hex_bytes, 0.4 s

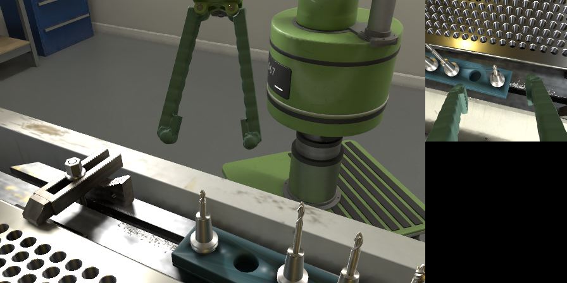R -11 318 507, -8 84 -53, -99 0 15, 98. Camera 1450, -1 55 84, 100 2 0

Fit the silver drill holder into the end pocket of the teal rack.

done
